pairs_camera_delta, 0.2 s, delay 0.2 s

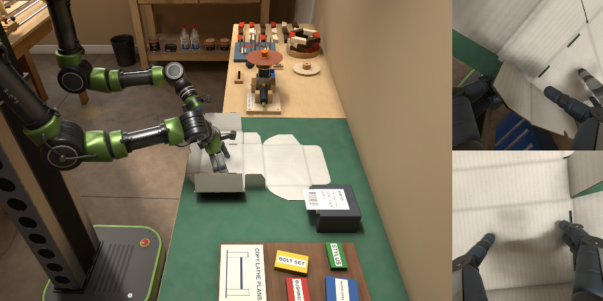R 1 54 1181, 40 73 55, -3 61 -79, 108, tips 0 -64 145, 12 59 148, -12 65 146. L -90 -57 1303, 22 88 41, 58 22 -78, 48, tips 0 33 130, 12 -32 131, -12 -32 131. Base. Camera 813, -3 -77 -64

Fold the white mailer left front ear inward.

R: position x=-3 y=+14 z=+8 rotation rx=-2.6 ry=-0.7 rz=+0.8 grip=-2 thumb thumb_x=+0 thumb_y=+3 thumb_z=+1 index index_x=+0 index_y=+3 index_z=-1 middle middle_x=+0 middle_y=-4 middle_z=+1 | L: position x=+56 y=-10 z=-26 rotation rx=-3.9 ry=+2.3 rz=-2.3 grip=-1 thumb thumb_x=+0 thumb_y=-2 thumb_z=+0 index index_x=+0 index_y=+0 index_z=+0 middle middle_x=+0 middle_y=+3 middle_z=+0 | base forward=+0 left=+0 turn_left=+0.0
